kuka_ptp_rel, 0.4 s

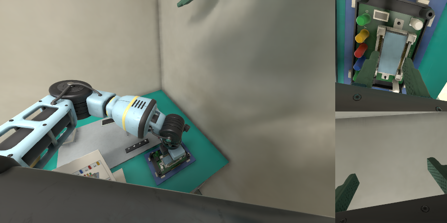R joints 161 2 -137 66 -27 19 -95, 632 54 1461, 76 56 -33, -17 -33 -93, 110. L joints 99 17 -105 113 -101 77 46, 340 25 918, 0 0 -100, -79 -61 0, 39. Torso joints 492. Base. Camera 128 11 1417, 69 9 -71, 14 -99 0

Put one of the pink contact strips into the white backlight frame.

R: PTP_REL {A1 -0.34, A2 -0.06, A3 -0.01, A4 -0.11, A5 0.00, A6 -0.05, A7 -0.06}
L: PTP_REL {A1 3.40, A2 3.42, A3 2.14, A4 -2.63, A5 4.93, A6 1.14, A7 -7.05}
L: GRIP(15.9)
